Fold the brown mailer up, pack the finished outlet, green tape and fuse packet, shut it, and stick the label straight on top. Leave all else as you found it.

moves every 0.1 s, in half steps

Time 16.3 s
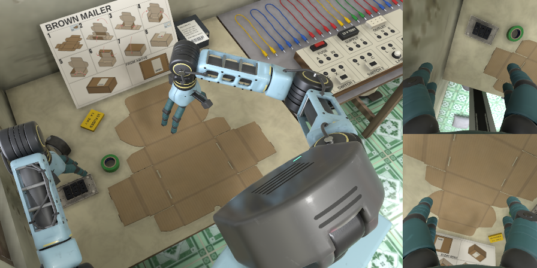C559 R494724399500600500434500425112t519434631i519566631m481566631r481434631e568678382 L417716337500600500566500575112t519566631i519434631m481434631r481566631e447687271

R501498496 L501498496
R501504496 L501504496
R501516496e496518501 L501516496e499514502
R501534498e496536501 L501536498e499532502
R501552498e496552499 L499554497e499548502
R501562498e496558499 L499562497e500554500
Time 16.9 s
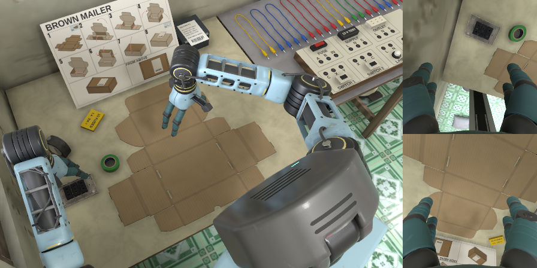C559 R494729399500600500434500425112t519434631i519566631m481566631r481434631e568682381 L417721337500600500566500575112t519566631i519434631m481434631r481566631e447692271

R501560498e496558499 L501560496e502554501
R501554496e496554499 L501554496e500552500
R501550496e496552501 L501550496e499550502
R501548496e496552501 L501548496e499550502
R499540497e495550503 L501540496e499548504
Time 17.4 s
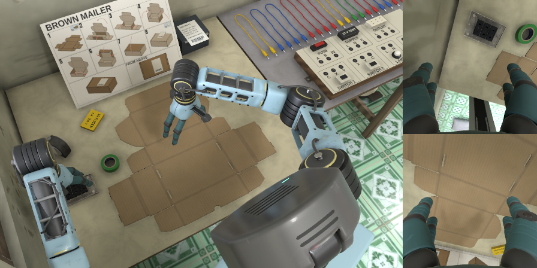C559 R494742399500600500434500425112t519434631i519566631m481566631r481434631e568694381 L417733337500600500566500575112t519566631i519434631m481434631r481566631e447703271

R499524497e496536501 L501524498
hold
hold
hold
hold
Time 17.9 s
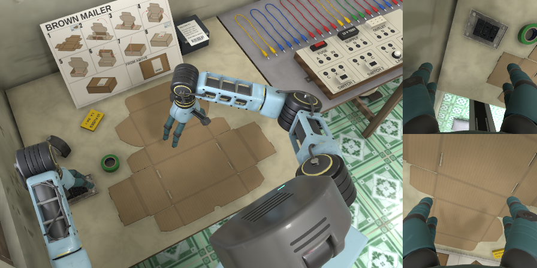C559 R494745399500600500434500425112t519434631i519566631m481566631r481434631e568698381 L417736337500600500566500575112t519566631i519434631m481434631r481566631e447707271

hold
hold
B498495497
B494485490
B489474483
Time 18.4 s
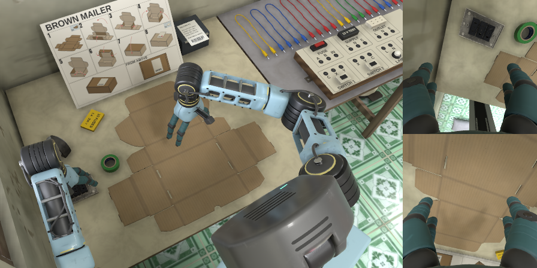C559 R499745401501600500432501426112t519434631i519566631m481566631r481434631e572698382 L421737340501600500568499574112t519566631i519434631m481434631r481566631e449707273

R511500504 B484463476
B480454470
B478448465
B476444463
B474442461
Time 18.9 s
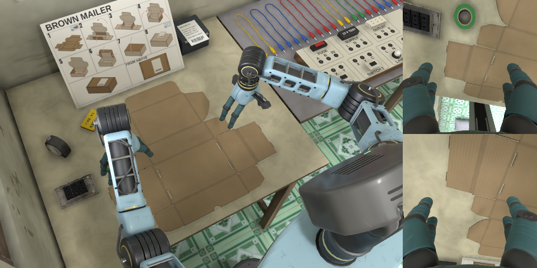C559 R543745417500600500424500435112t519434631i519566631m481566631r481434631e610698389 L459736366500600500576500565112t519566631i519434631m481434631r481566631e475707294

L499500496 B474442461
B476445463
B478450467
B481457471
B486466477
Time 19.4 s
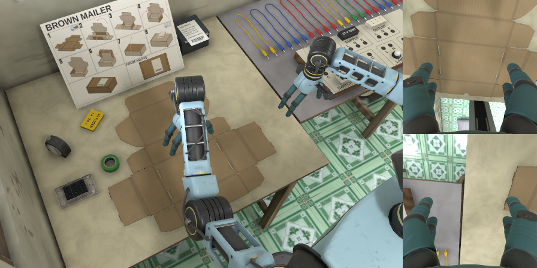C559 R590745427500600500417499445112t519434631i519566631m481566631r481434631e653698390 L500736387500600499583501555112t519566631i519434631m481434631r481566631e508707314

B491476484
B495487492
hold
hold
hold
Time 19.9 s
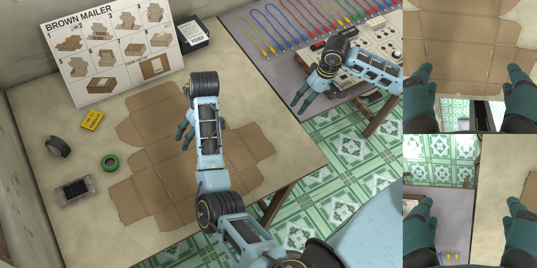C559 R596745428500600500415500447112t519434631i519566631m481566631r481434631e663698390 L505737389500600500585500553112t519566631i519434631m481434631r481566631e516707318

hold
hold
hold
hold
hold
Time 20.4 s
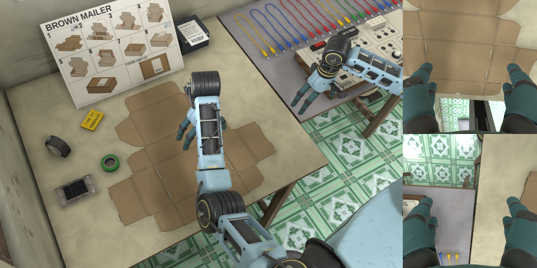C559 R597745428500600500415500447112t519434631i519566631m481566631r481434631e663698390 L506736390500600500585500553112t519566631i519434631m481434631r481566631e516707318

hold
hold
hold
hold
R495498494499498502500
R489500488496492507500
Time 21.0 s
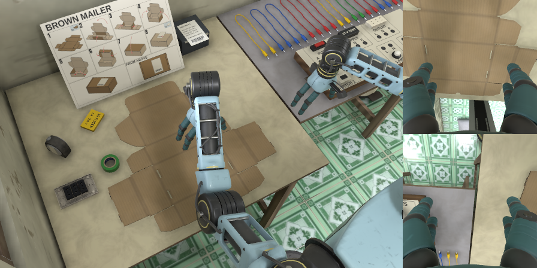C559 R597745428500600500416500447112t519434631i519566631m481566631r481434631e663698390 L506736390500600500585500553112t519566631i519434631m481434631r481566631e516707318

R477502478491486516500
R465502466483478526500e505500497
R451496455480470538500e509498497
R438488443476464549500e514498496
R426478435475460561500e514502494
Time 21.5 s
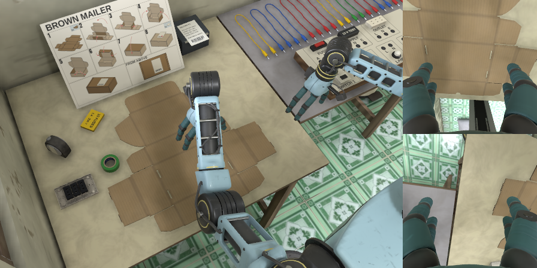C559 R589745421482597487428478435112t519434631i519566631m481566631r481434631e665698389 L506736390500600500585500553112t519566631i519434631m481434631r481566631e516707318

R418462428473460573500e517502493
R411440430476462585500e519500491
R409416436478468596500e524500489
R411394449482480605500e524500489
R419372472484494610500e528502486
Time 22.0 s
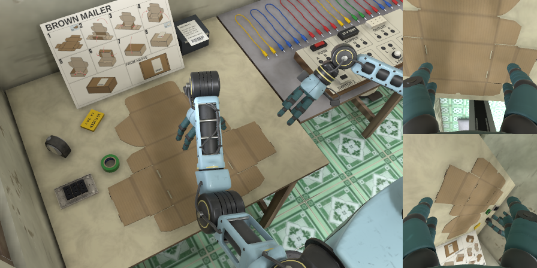C559 R570732407437568462474436428112t519434631i519566631m481566631r481434631e670698387 L506736390500600500585500553112t519566631i519434631m481434631r481566631e516707318

R432358502488512612500e529498486
R450352539493532609500e530498484
R472360577494552599500e533496483
R494378613495570582500e531496482
R519412640492584560500e531496482
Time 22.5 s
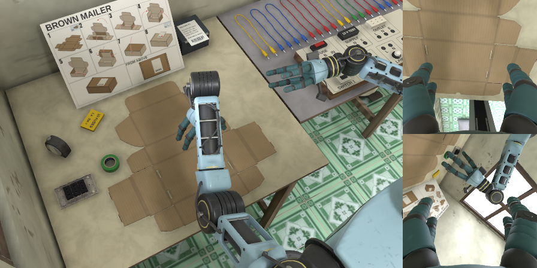C559 R559702416402505479511427432112t519434631i519566631m481566631r481434631e676697385 L506736390500600500585500553112t519566631i519434631m481434631r481566631e516707318

R542454655488592538500e531494482
R564504658481596513500e531492482
R578554646474592488500e529494482
R586598619466580466500e526492485
R590630581459562450500e526490485
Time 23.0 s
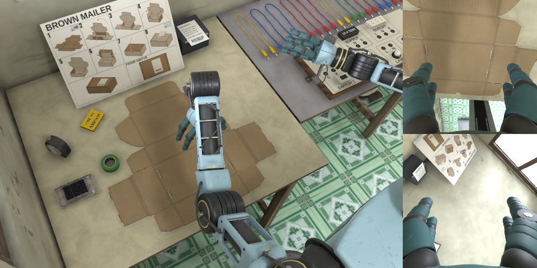C559 R571703449409499541476420445112t519434631i519566631m481566631r481434631e683694381 L506736390500600500585500553112t519566631i519434631m481434631r481566631e516707318

R573642542452542447500e516494490
R532632506445520460500e492512500
R484608483443504480500e470528509
R451584468445492495500e453536517
R434564456449486503500
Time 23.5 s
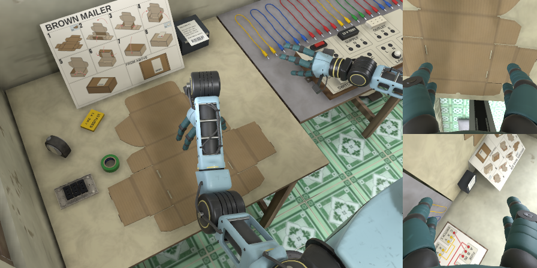C559 R577729453420537548450416481112t519434631i519566631m481566631r481434631e681697381 L506736390500600500585500553112t519566631i519434631m481434631r481566631e516707318

R428544448454480507500
R429528444461478511500e451526516
R432516443467476513500e455520515
R439506447471478512500e460516515
R447498454477480512500e465514512
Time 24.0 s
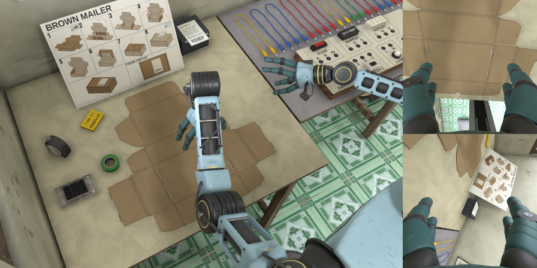C559 R562736442412541523457410499112t519434631i519566631m481566631r481434631e672702384 L506736390500600500585500553112t519566631i519434631m481434631r481566631e516707318

R458494462482484511500e470512508
R468492469486488510500e477508505
R477494478491492508500
hold
hold
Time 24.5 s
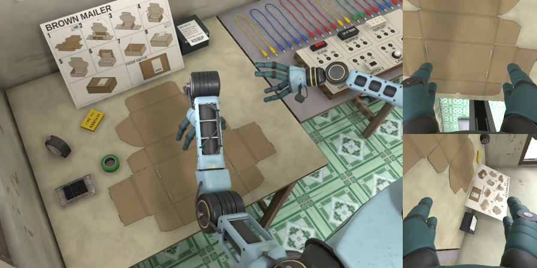C559 R556735436408537512463407505112t519434631i519566631m481566631r481434631e668703385 L506736390500600500585500553112t519566631i519434631m481434631r481566631e516707318

hold
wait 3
R500496494
hold
hold
hold
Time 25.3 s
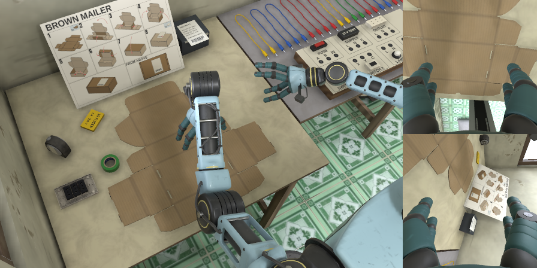C559 R555735435408537512463407505112t519434631i519566631m481566631r481434631e668703385 L506736390500600500585500553112t519566631i519434631m481434631r481566631e516707318

L502500488501520504500t500498500i500502500m500502500r500498500
L505500476503544509500t500496501i500506502m500506502r500494502e476512476
L509502465504568514500t500499500i500501500m500501500r500499500e466522460
L509504457505584516500t500494502i500509503m500509503r500491503e461526450
L511504453505592516500t500497499i500502499m500502499r500498499e460526446
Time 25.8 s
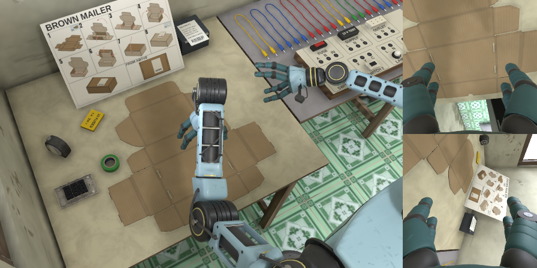C559 R555735435408537512463407505112t519434631i519566631m481566631r481434631e668703385 L507737386493600503597506524108t519563632i519438632m481438632r481562632e511711313

L513504452505596516500t500492502i500512503m500512503r500488503
L513504452505598518500t500501499i500499498m500499498r500501498e452512439
L513506452502598520500t500493502i500510502m500510502r500490502e440498437
L513508452502598521500t500503499i500495498m500495498r500505498e440490437
L511510451499598523500t500495500i500507501m500507501r500493501
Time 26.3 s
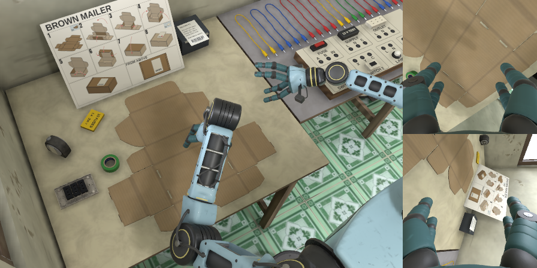C559 R555735435408537512463407505112t519434631i519566631m481566631r481434631e668703385 L510738377484598515588521457094t519556633i519446633m481446633r481554633e501713299

L511512451497598524500t500501498i500497498m500497498r500503498
L513512452495596528500t500494501i500510501m500510501r500490501
L512514454495594530500t500502499i500496498m500496498r500504498
L512516454494594534500
L512518455493592536500
